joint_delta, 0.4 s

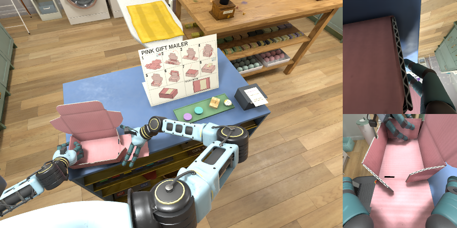R joints 57 62 -90 104 119 -35 16, 420 -114 836, 6 76 -65, 100 -8 1, 112, tips 18 -93 114, 19 93 114, -19 95 113, -19 -95 112. L joints 28 43 -70 121 -8 -70 -26, 471 107 840, 76 -7 -64, 20 97 13, 24, tips 19 12 131, 19 -28 135, -19 -7 131, -19 19 132. Torso joints 711. Base. Camera 26 -212 1627, 53 -17 -83, -27 -96 2

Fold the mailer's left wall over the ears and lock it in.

R508457490485475513534500t500499499i500501498m500500499r500500500 L500501500501500501501497t500497499i500500500m500513493r500494499
